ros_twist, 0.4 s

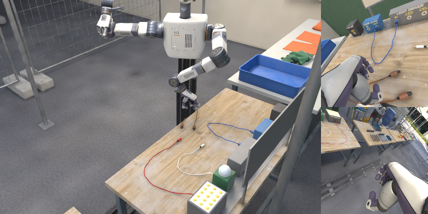R 318 -461 529, 0 0 -100, 100 0 0, 20, tips 17 22 106, 17 71 108, 6 44 75, -10 40 66, -22 39 59. L 442 95 112, 18 2 -98, 7 -100 0, 19, tips 16 -23 106, 17 -71 108, 6 -43 74, -10 -40 66, -22 -39 60. Base. Camera 1982 254 1221, -80 -19 -57, -20 98 -3

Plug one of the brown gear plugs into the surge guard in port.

right_twist: {linear: {x: 0.000, y: 0.000, z: 0.000}, angular: {x: 0.00, y: 0.00, z: 0.00}}
right_gripper: {position: 0.020}
right_thumb: {thumb_x: 0.000, thumb_y: 0.000, thumb_z: 0.000}
right_index: {index_x: 0.000, index_y: 0.000, index_z: 0.000}
right_middle: {middle_x: 0.000, middle_y: 0.000, middle_z: 0.000}
right_ring: {ring_x: 0.000, ring_y: 0.000, ring_z: 0.000}
right_little: {little_x: 0.000, little_y: 0.000, little_z: 0.000}
left_twist: {linear: {x: 0.041, y: -0.105, z: -0.123}, angular: {x: -0.01, y: 0.01, z: -0.08}}
left_gripper: {position: 0.020}
left_thumb: {thumb_x: 0.000, thumb_y: 0.000, thumb_z: 0.000}
left_index: {index_x: 0.000, index_y: 0.000, index_z: 0.000}
left_middle: {middle_x: 0.000, middle_y: 0.000, middle_z: 0.000}
left_ring: {ring_x: 0.000, ring_y: 0.000, ring_z: 0.000}
left_little: {little_x: 0.000, little_y: 0.000, little_z: 0.000}
cmd_vel: {linear: {x: 0.000, y: 0.000}, angular: {z: 0.000}}
